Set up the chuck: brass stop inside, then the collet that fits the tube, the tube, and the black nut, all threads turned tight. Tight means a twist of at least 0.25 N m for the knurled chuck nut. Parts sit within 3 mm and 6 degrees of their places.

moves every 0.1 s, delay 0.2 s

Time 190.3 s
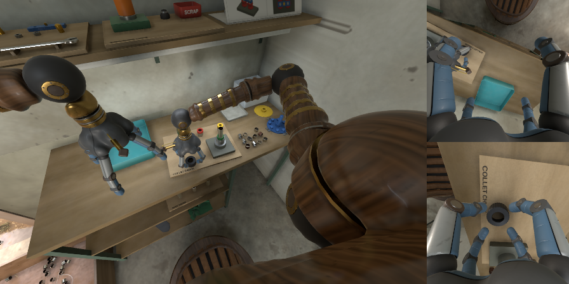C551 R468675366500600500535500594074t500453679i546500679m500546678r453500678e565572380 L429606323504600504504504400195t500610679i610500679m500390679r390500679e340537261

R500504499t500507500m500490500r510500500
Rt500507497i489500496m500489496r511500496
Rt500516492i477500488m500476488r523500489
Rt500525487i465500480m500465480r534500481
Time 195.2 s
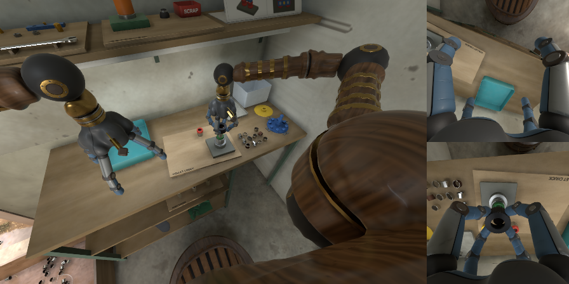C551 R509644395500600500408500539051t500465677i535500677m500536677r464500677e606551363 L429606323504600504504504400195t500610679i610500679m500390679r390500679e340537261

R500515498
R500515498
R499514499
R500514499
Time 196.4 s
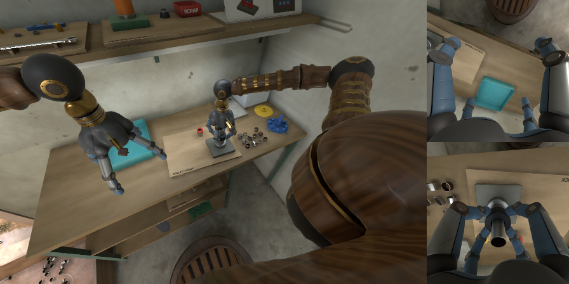C551 R509658395500600500411500545051t500465677i535500677m500536677r464500677e605558365 L429606323504600504504504400195t500610679i610500679m500390679r390500679e340537261

R500499498500543500500
R500499498500546500500e499509501
R500499498501547500500
R500499498501547500500i461500476r539497476
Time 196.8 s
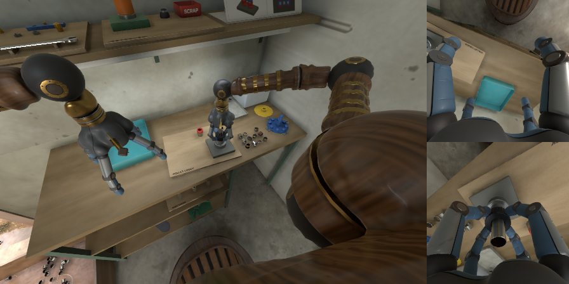C551 R509658395500600499460501592051t500465677i535500677m500536677r464500677e605561365 L429606323504600504504504400195t500610679i610500679m500390679r390500679e340537261

R500499499500547501500
R499499499500547501500
R499499498500546500500
R499499498500546500500
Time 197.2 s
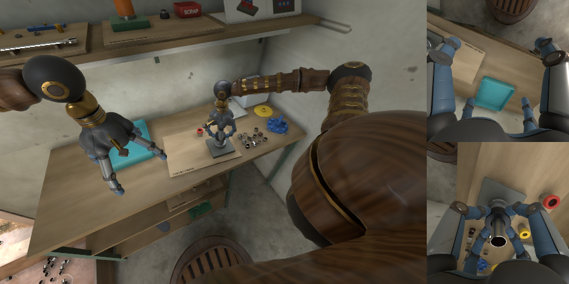C551 R509658395500600499522501598051t500465677i535500677m500536677r464500677e606562365 L429606323504600504504504400195t500610679i610500679m500390679r390500679e340537261

R499499499501546500500e499508501
R499499499501546500500
R500499499500546500500
R500499499500546500500
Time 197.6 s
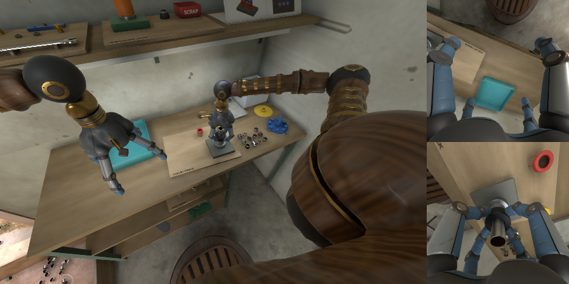C551 R509659395499600500580500560051t500465677i535500677m500536677r464500677e606565364 L429607323504600504504504400195t500610679i610500679m500390679r390500679e340537261

R499499499500546499500
R499499499500546499500
R500499499500546500500e500510500
R500499499501546500500
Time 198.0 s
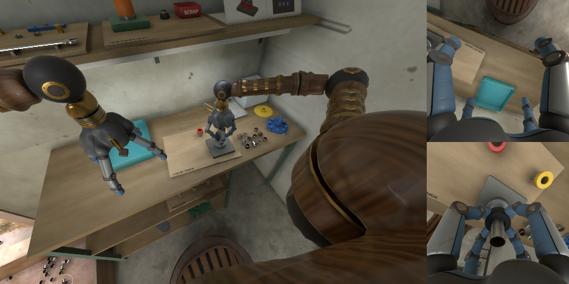C551 R509659395500600500600500494051t500465677i535500677m500536677r464500677e606566364 L429607323504600504504504400195t500610679i610500679m500390679r390500679e340537261

R500499499500547499500
R500499499500547500500
R500499499500546500500
R500499499500546500500e496511501
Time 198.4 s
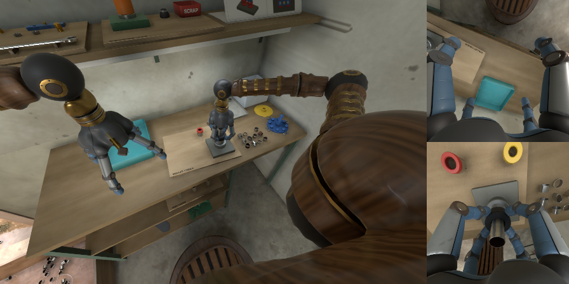C551 R509658395500600500571501430051t500465677i535500677m500536677r464500677e607569364 L429606323504600504504504400195t500610679i610500679m500390679r390500679e340537261

R500499499500546499500
R500499499500546500500
R500499499500546500500
R500499499500546500500
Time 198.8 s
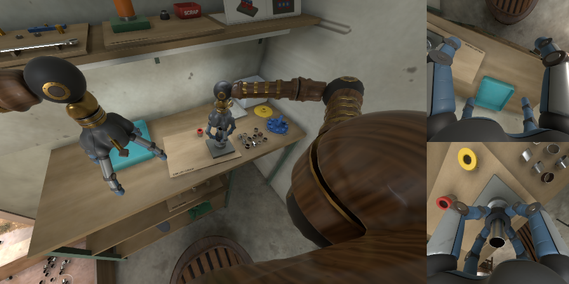C551 R509659395500600500508500400051t500465677i535500677m500536677r464500677e608574363 L429607323504600504504504400195t500610679i610500679m500390679r390500679e340538261

R500499499500546500500
R500499499499546500500
R500499499499547500500e498512500
R500499498500547500500
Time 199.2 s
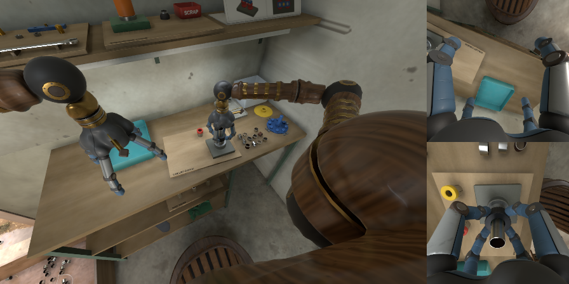C551 R509659395500600500442500419051t500465677i535500677m500536677r464500677e608577363 L429607323504600504504504400195t500610679i610500679m500390679r390500679e340537261

R500499498500545500500
R500499498500542500500
R500500498500538500500t500520490i471500485m499471485r529498485
R500500498500527500500t500506498i491500497m500491497r509499497
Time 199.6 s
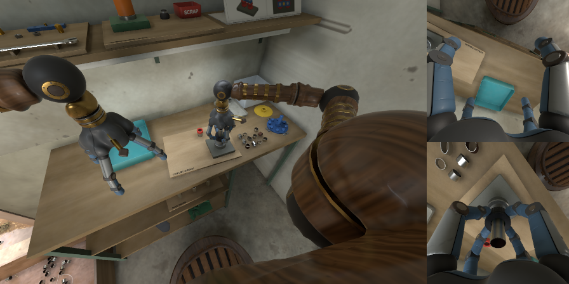C551 R509659395500600500403501475051t500465677i535500677m500536677r464500677e608581362 L429606323504600504504504400195t500610679i610500679m500390679r390500679e340537261

R500499499500515500500t500499500i501500500m500501500r499500500
R500500499500501500500t500499500i501500500m500501500r499500500
R500500499500488501500t500498500i501500500m500501500r499500500
R500500499500475500500t500498500i501500500m500501500r499500500e499499501
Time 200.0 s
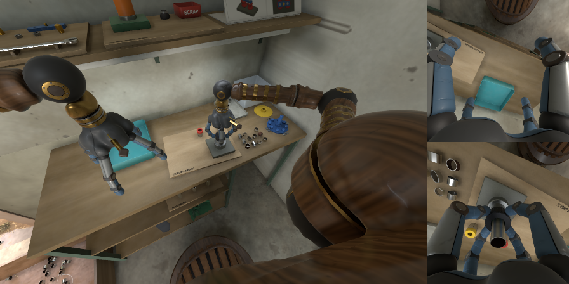C551 R509659395501600500400501499056t500463678i537500678m500538678r462500678e608582362 L429607323504600504504504400195t500610679i610500679m500390679r390500679e340537261

R500500499500464500500t500498500i502500500m500502500r498500500
R499499498500457500500
R499498498500455500500i502500500
R500499498500454500500t500498500i503500500m500502500r498500500
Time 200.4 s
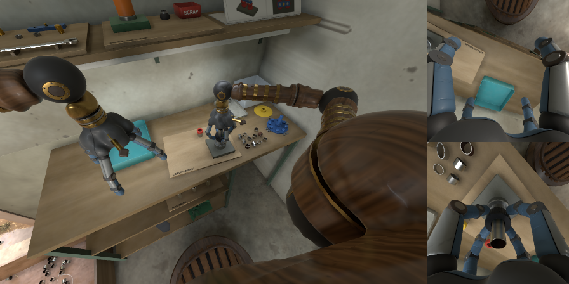C551 R509659395500600500413500451060t500461678i539500678m500540678r460500678e608580362 L429607323504600504504504400195t500610679i610500679m500390679r390500679e340537261

R500499499500453500500t500497501i503500501m500502501r498500501
R499499499500453500500m500502501r498500501
R500499499500454500500r498500501
R500499499501454500500t500499500i501500500m500501500e497497502
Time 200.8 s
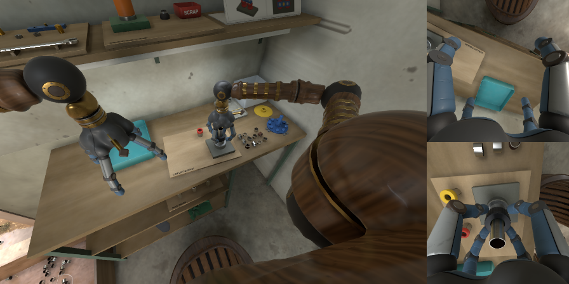C551 R509659395500600500466500406064t500458679i542500679m500542678r458500678e607575363 L429607323504600504504504400195t500610679i610500679m500390679r390500679e340537261

R500499498500454500500m500501500
R500499498500454500500
R500498499500454501500
R499498499500453501500
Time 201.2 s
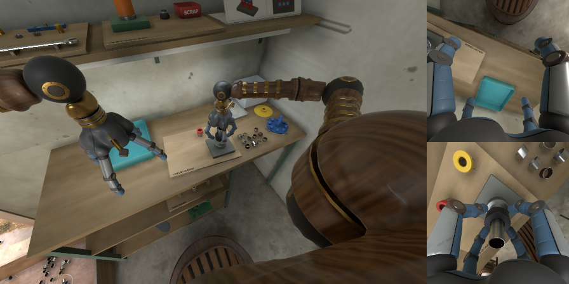C551 R509659395500600500544500410066t500457679i543500679m500543679r457500679e607572364 L429607323504600504504504400195t500610679i610500679m500390679r390500679e340537261

R499499499500453500500
R500499498500454500500
R500499499500454500500
R500499499501454500500
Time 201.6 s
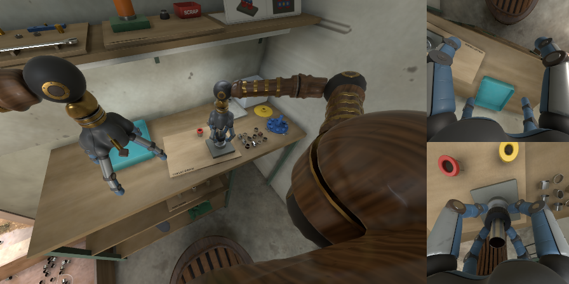C551 R509659395500600500588500453066t500457679i543500679m500543679r457500679e607568364 L429607323504600504504504400195t500610679i610500679m500390679r390500679e340537261

R500499498500454500500e499500501
R500499498500454500500
R500499499500454500500
R499499499500453500500
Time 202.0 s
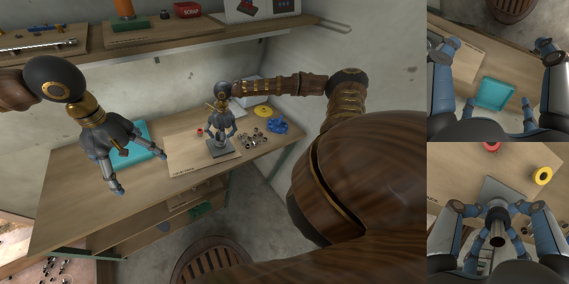C551 R509659395500600500597500522066t500457679i543500679m500543679r457500679e607566364 L429606323504600504504504400195t500610679i610500679m500390679r390500679e340537261

R499499499500453500500
R500499499500454500500
R500499499500454500500
R500499499500454500500
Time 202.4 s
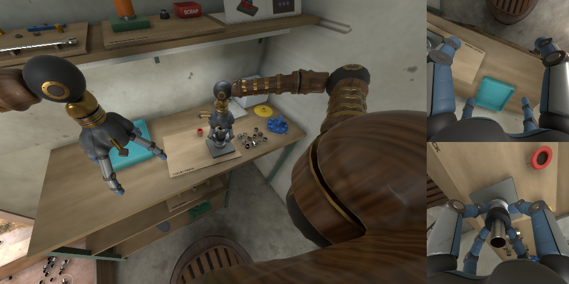C551 R509659395500600500558500581066t500457679i543500679m500543679r457500679e606563365 L429606323504600504504504400195t500610679i610500679m500390679r390500679e340537261

R500498499500454500500
R500498499500454500500e499500501
R500499498500453500500
R500500498500453500500
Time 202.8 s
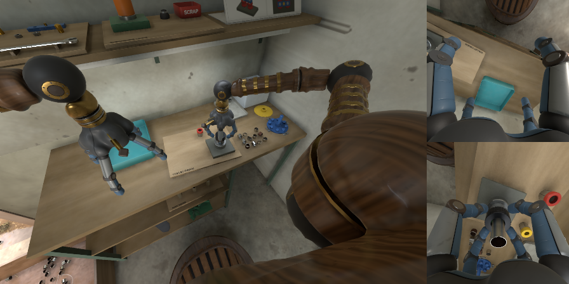C551 R509659395500600500482500598066t500457679i543500679m500543679r457500679e606562365 L429607323504600504504504400195t500610679i610500679m500390679r390500679e340538261

R500499499500456500500t500505500i495500500m500495500r505500500
R499499499500459500500
R499499499500466500500r505500500
R500499499500478500500t500504500i495500500m500495500r505500500
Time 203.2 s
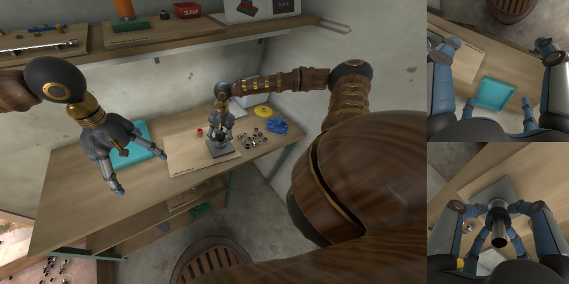C551 R509659395500600500430500572060t500461679i540500679m500540679r460500679e605560365 L429607323504600504504504400195t500610679i610500679m500390679r390500679e340537261

R500499498500488500500t500505498i492500497m500492497r508500497
Rt500517493i476499489m500476489r524500489
Rt500526486i463499478m501463478r538500478
Rt500524487i465499480m501464480r536500479
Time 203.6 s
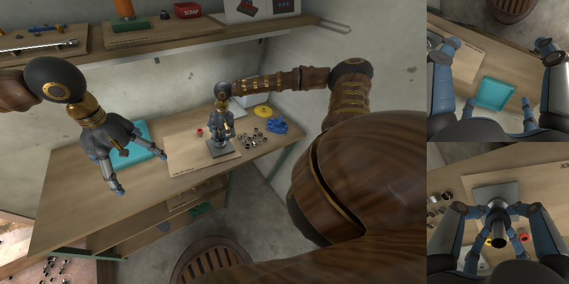C551 R509660395500600499416500554053t500464678i536501678m500537678r464500678e605559365 L429607323504600504504504400195t500610679i610500679m500390679r390500679e340537261

Rt500523488i467499482m500466482r534500481
Rt500522489r533500482
Ri466499482r534500482
R499496498m500466481r534500481
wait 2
R499496498501511500500e499505501
R499496498501523500500e498505501
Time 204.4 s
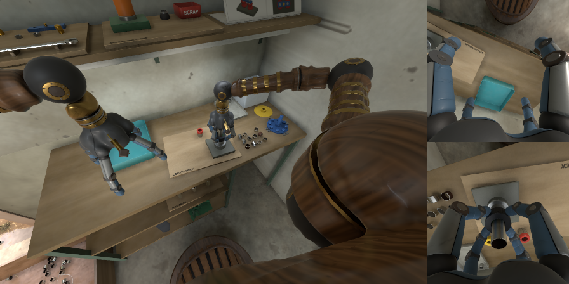C551 R509660395500600499416500554052t500465678i536500678m500536678r465500678e605559365 L429607323504600504504504400195t500610679i610500679m500390679r390500679e340537260

R499496498500534500500e499503501
R499496498500543500500
R499497498500547500500
R500496498500547500500i467501482m499466482
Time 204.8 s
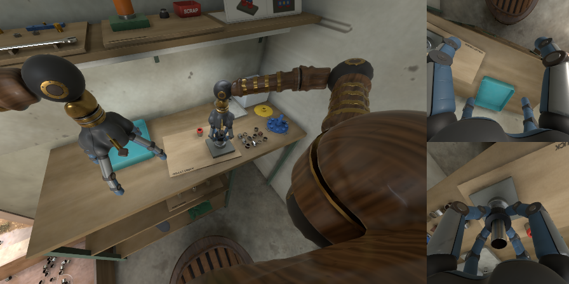C551 R509660394500600500452500588052t500465678i536500678m500536678r465500678e605561365 L429607323504600504504504400195t500610679i610500679m500390679r390500679e340537260

R500496498500546500500
R500496499500546500500
R500496499500547499500e499507501
R500496499500547499500
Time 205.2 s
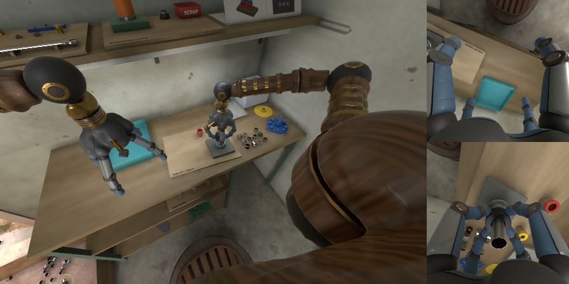C551 R509660394500600500513500599052t500465678i536500678m500536678r465501678e606562364 L429607323504600504504504400195t500610679i610500679m500390679r390500679e340537260

R500496499500547500500
R500497499500547500500
R500496499500547500500
R500496498500546499500r533499482
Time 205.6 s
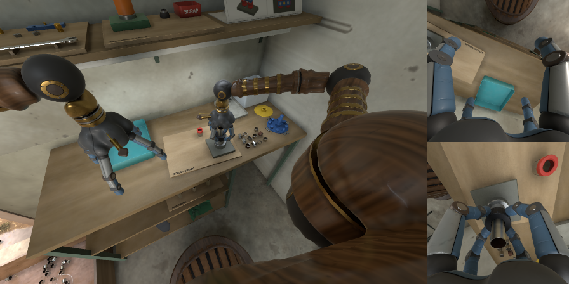C551 R509659395500600500575501566052t500465678i536500678m500536678r465500678e606564364 L429606323504600504504504400195t500610679i610500679m500390679r390500679e340537260

R500497498500546499500e498507501 Le499502501
R500497498500547500500
R500496498500547500500
R500496498500547500500i467501483m499467483r533500482
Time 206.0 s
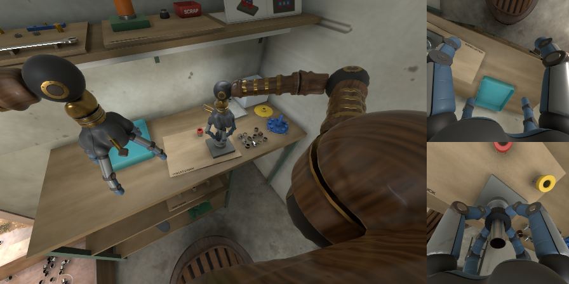C551 R509660395500600500600500501052t500465678i536500678m500536678r465500678e607567364 L429607323504600504504504400195t500610679i610500679m500390679r390500679e340537260

R500497498500547500500
R500497498500546500500
R500496498500546499500e498510501
R500496498500547500500e497509501
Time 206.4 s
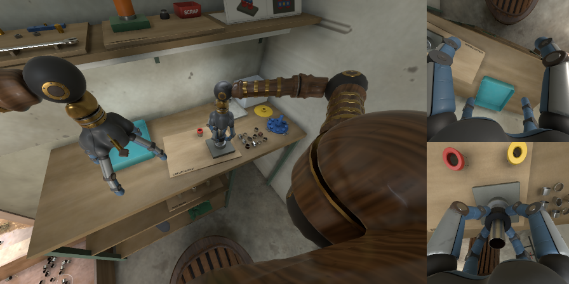C551 R509660395499600500569501428052t500465678i536500678m500536678r464500678e607569363 L429607323504600504504504400195t500610679i610500679m500390679r390500679e340537261

R500497498500547500500e497509501
R500497498500546500500t500522489i468501483m499468483r532500482
R500496498500546500500
R500497498500547500500
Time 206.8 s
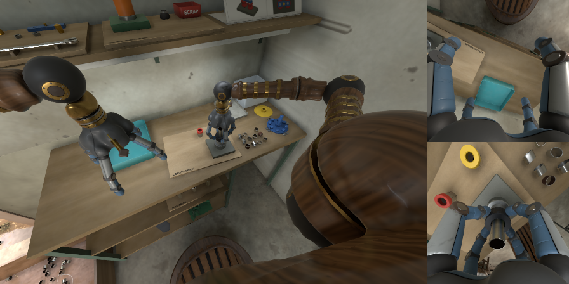C551 R509660395500600500505500400052t500465678i536500678m500536678r464500678e607573363 L429607323504600504504504400195t500610679i610500679m500390679r390500679e340537260

R500497498500547500500
R500496498500547500500
R500497498500547500500
R500497498500546500500
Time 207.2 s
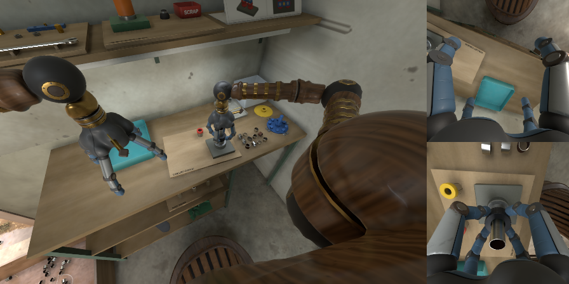C551 R509660395500600500445500416052t500465678i536501678m500536678r464500678e608577363 L429607323504600504504504400195t500610679i610500679m500390679r390500679e340537260

R500496498500545500500
R500497498500542500500
R500497498500535500500t500512495i482500492m500481492r519500492e499511499
R500496498501524500500t500501500i498500500m500498500r502500500
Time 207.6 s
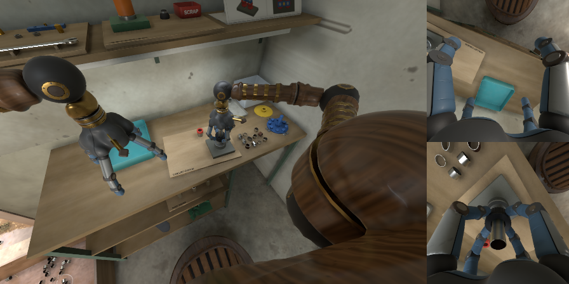C551 R509660395500600500402500479052t500465678i536501678m500536678r464500678e608580362 L429607323504600504504504400195t500610679i610500679m500390679r390500679e340537260

Rt500499500i501500500m500501500r499500500
R499497498500497500500t500499500i501500500r499500500
R499498498500484500500t500498499i501500499m500501499r499500499
R500499499500471500500t500498499i502500499m500502499r499500499
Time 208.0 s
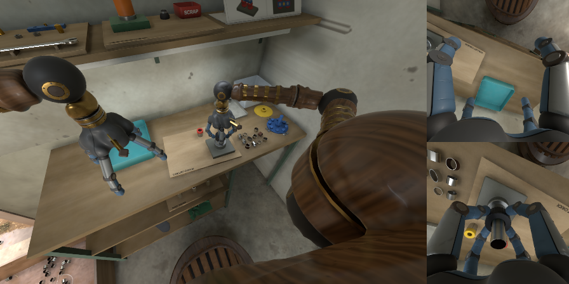C551 R509659395500600500400500499056t500463678i538501678m499539679r462500679e608582362 L429607323504600504504504400195t500610679i610500679m500390679r390500679e340538261

R500499499500462500500t500497500i503500500m500503500r498500499
R499499499500457500500t500498500m500502500
R499499498500455500500t500498500i502500500r497500500
R500499498500454500500t500498501i502499501m501502501
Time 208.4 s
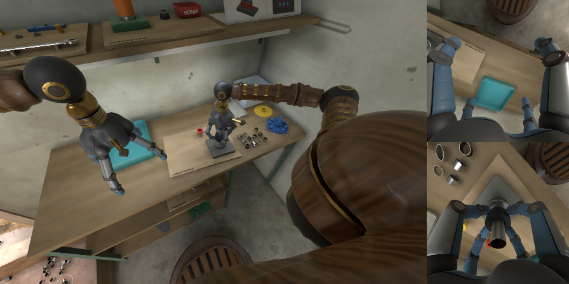C551 R509659395500600500411500454061t500460678i540501678m499541678r460500678e608578363 L429607323504600504504504400195t500610679i610500679m500390679r390500679e340538261

R500499498500453500500t500498501i502499501r498500501
R500499499500453500500
R500498499500454500500t500499500i501500500m500501500e498496502
R500498499500454500500i501500500
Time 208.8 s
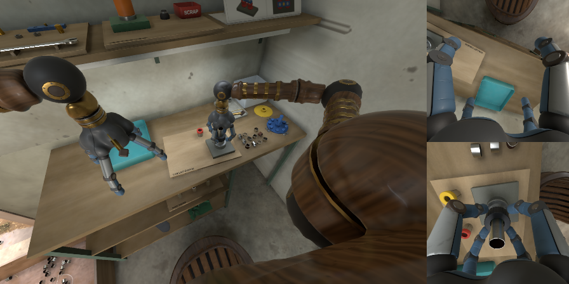C551 R509659395500600500463500407065t500458679i542500679m500542679r457500679e607574363 L429607323504600504504504400195t500610679i610500679m500390679r390500679e340538261

R500499499501454500500
R499499499501454501500
R499499498500453501500
R500499498500453500500
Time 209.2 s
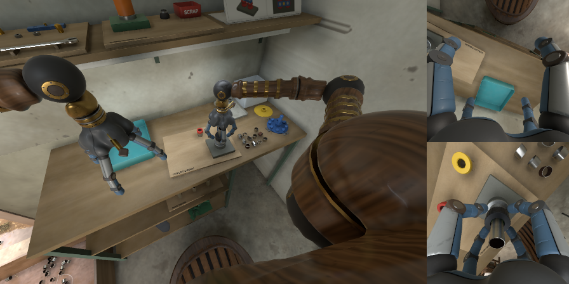C551 R509659395500600500541500409067t500457679i543500679m500543679r457500679e607571364 L429606323504600504504504400195t500610679i610500679m500390679r390500679e340537261

R500499499500454500500
R500498499500454500500
R500498499500454500500e497497502
R499499498500454500500
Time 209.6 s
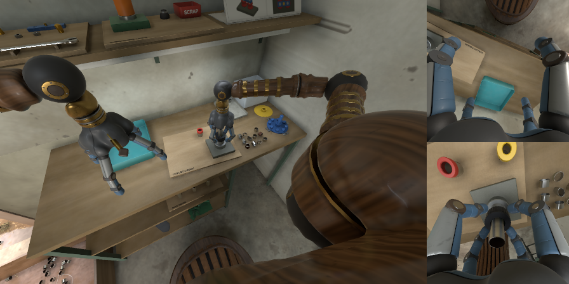C551 R509659395500600500587500451067t500457679i543500679m500543679r457500679e607567364 L429606323504600504504504400195t500610679i610500679m500390679r390500679e340537261

R499499498500454500500
R500499499500453500500
R500499499500453500500
R500499499500454500500
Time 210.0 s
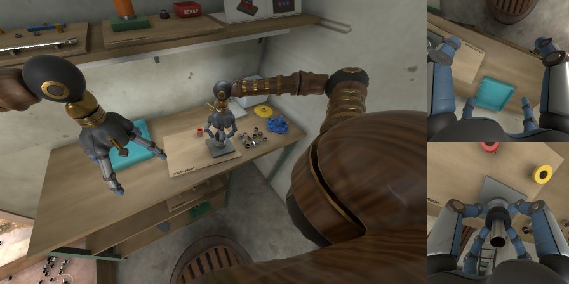C551 R509659395500600500596500529067t500457679i543500679m500543679r457500679e606565365 L429606323504600504504504400195t500610679i610500679m500390679r390500679e340537261

R500499499500454500500
R500499499500454500500
R500499499500454501500e498501501
R500499499500454501500
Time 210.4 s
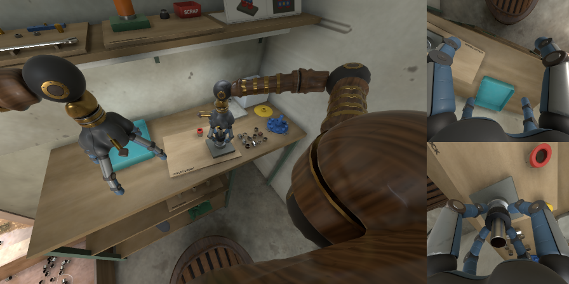C551 R509659395500600500554500584067t500457679i543500679m500543679r457500679e605562365 L429606323504600504504504400195t500610679i610500679m500390679r390500679e340537261

R500499499500453500500
R500498498500453500500
R500499498500454500500
R500499498501454500500t500501500i498500500m500499500r502500500
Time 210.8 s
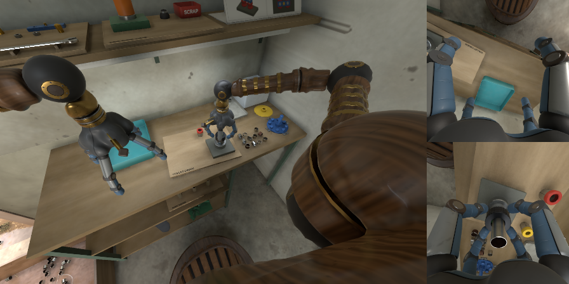C551 R509659395500600500493500600067t500457679i543500679m500543679r457500679e605561365 L429606323504600504504504400195t500610679i610500679m500390679r390500679e340537261

R499499499501456500500t500504500i495500500m500495500r505500500
R499499499500460500500r505500500
R500499499500470500500t500504500i495500500m500495500r505500500e496502502
R500499499500481500500t500504500i495500500m500495500r505500500
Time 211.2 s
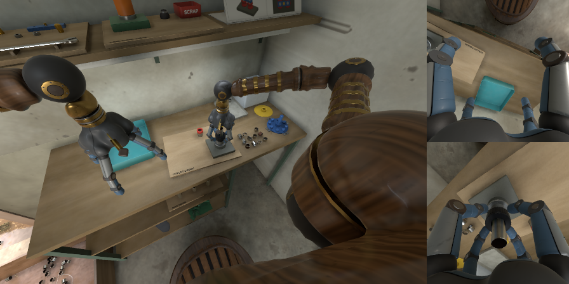C551 R509659395500600500427500568060t500460679i539500679m500540679r461500679e605559365 L429606323504600504504504400195t500610679i610500679m500390679r390500679e340537261

R500498499500491500500t500501500i498500499m500498499r503500499
Rt500510496i484500493m500484493r516501493
Rt500519491i470500485m500470485r530501485
Rt500522488i465500481m500466481r534501481
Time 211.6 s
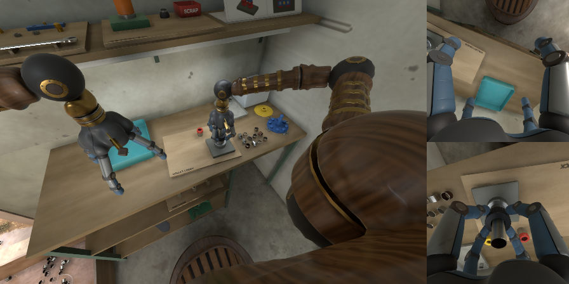C551 R509658395500600500416500554055t500463678i537500679m500538679r463499679e605558365 L429606323504600504504504400195t500610679i610500679m500390679r390500679e340537261

Rt500521489i467500482m500467482r533501482
R499498498500509500500
R499498498500520499500t500522489i465500481m500465481r535501481
R499498498501532499500i464500480r535501480
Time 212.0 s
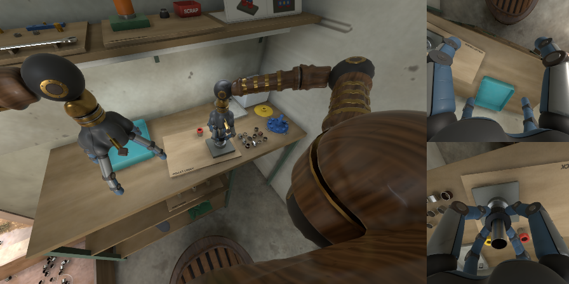C551 R509659395500600500419500558052t500465677i536500678m500536678r464499678e605559365 L429606323504600504504504400195t500610679i610500679m500390679r390500679e340537261

R500498498501542500500e499505501
R500498499500546500500
R500498499500547500500
R500497499500547500500
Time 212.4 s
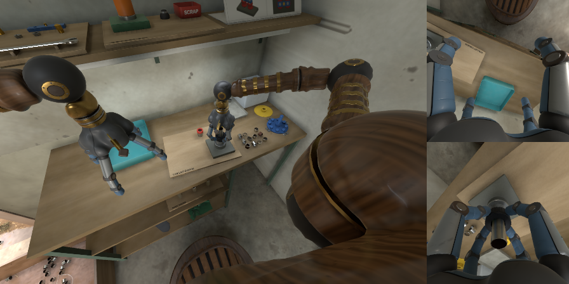C551 R509661395500600500465500594052t500465677i536500678m500536678r464499678e605562365 L429607323504600504504504400195t500610679i610500679m500390679r390500679e340538261

R500498499500547500500
R500498499500547500500
R500498498500546500500e498507501
R500498499500546499500i465501481r535502481
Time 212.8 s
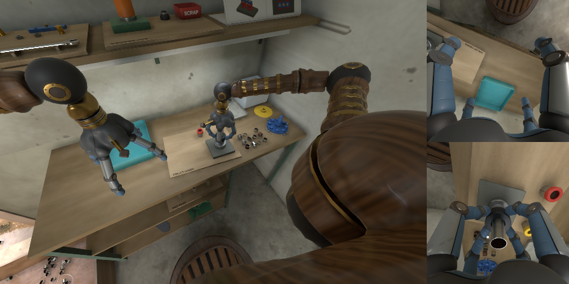C551 R509660395500600500544500590052t500465677i536500678m500536678r464499678e606563365 L429607323504600504504504400195t500610679i610500679m500390679r390500679e340538261

R500498499500547500500
R500498498500547500500
R500498498500547500500e498508501
R500498499500547500500
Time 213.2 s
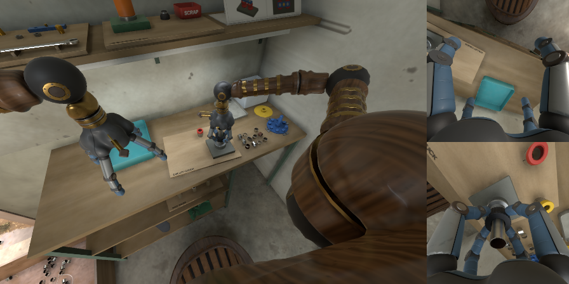C551 R509660395500600500592500539052t500465677i536500678m500536678r464499678e606565365 L429607323504600504504504400195t500610679i610500679m500390679r390500679e340538261

R500498499500547500500
R500498498500547500500
R500498498500546500500
R500498498500546500500e500509500
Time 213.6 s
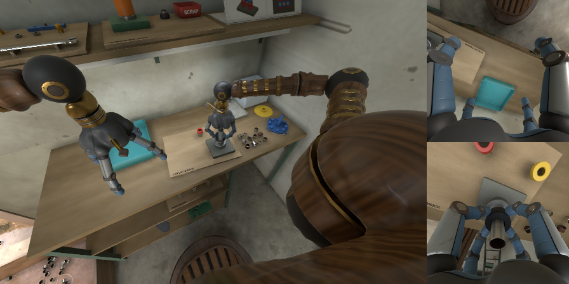C551 R509660395500600500597500477052t500465677i536500678m500536678r464499678e607567364 L429606323504600504504504400195t500610679i610500679m500390679r390500679e340537261

R500498498500547500500
R500498498500547500500
R500498498500547500500r535503481
R500498498500547500500
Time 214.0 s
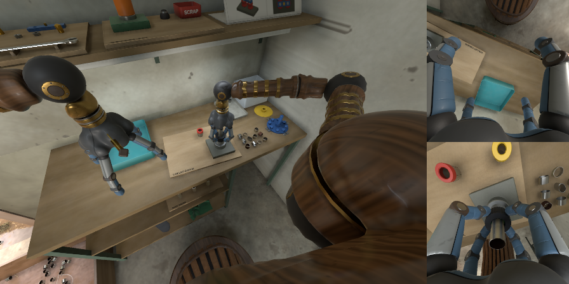C551 R509660395500600500558500419052t500465677i536500678m500536678r464499678e607570364 L429607323504600504504504400195t500610679i610500679m500390679r390500679e340537261

R500498498500546500500
R500498498500546500500e501511499
R500498498500547500500
R500498498500547500500
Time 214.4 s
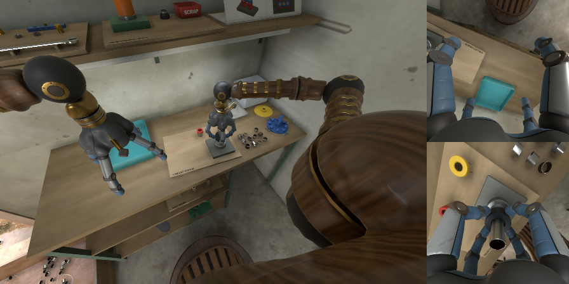C551 R509660395500600500482500402052t500465677i536500678m500536678r464499678e607573363 L429607323504600504504504400195t500610679i610500679m500390679r390500679e340538261

R500498498500547500500
R500498498500547500500
R500498498500546500500
R500498498500545500500
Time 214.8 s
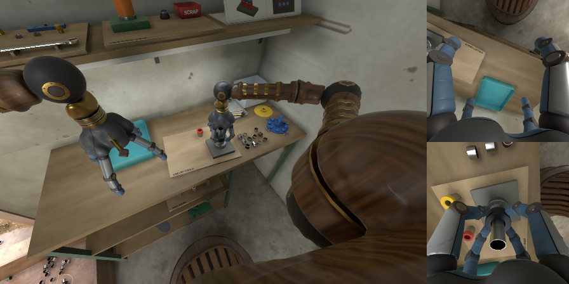C551 R509660395500600500427500432052t500465677i536500678m500536678r464499678e608577363 L429607323504600504504504400195t500610679i610500679m500390679r390500679e340538261

R500498498501543500500e498514499
R499498498501537500500t500515493i476501489m500476489r524502489
R499498498500526500500t500503499i494500498m500494498r506501498
R499498498500513500500t500499500i501500500m500501500r499500500
